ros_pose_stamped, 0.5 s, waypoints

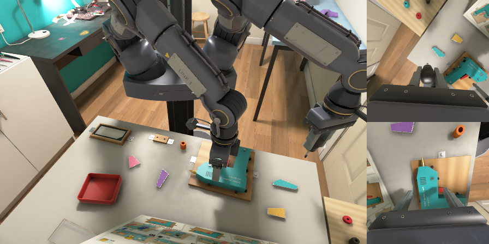R 496 97 83, 0 0 -100, -94 35 0, 80. L 501 354 165, 1 -1 -100, 22 -98 2, 31. Base. Camera 850 -16 616, -72 2 -70, 6 100 -2
right_pose: {position: {x: 0.4958, y: 0.0971, z: 0.0827}, orientation: {x: -0.569, y: 0.823, z: 0.001, w: 0.000}}
right_gripper: {position: 0.0803}
left_pose: {position: {x: 0.5006, y: 0.3537, z: 0.1649}, orientation: {x: 0.994, y: 0.110, z: 0.005, w: 0.008}}
left_gripper: {position: 0.0310}
base: {forward: 0.0000, left: 0.0000, turn_left: 0.000}

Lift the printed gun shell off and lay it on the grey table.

right_pose: {position: {x: 0.4952, y: 0.0961, z: 0.0419}, orientation: {x: -0.569, y: 0.823, z: -0.003, w: 0.000}}
left_pose: {position: {x: 0.5005, y: 0.3540, z: 0.1651}, orientation: {x: 0.994, y: 0.110, z: 0.005, w: 0.007}}
left_gripper: {position: 0.0000}
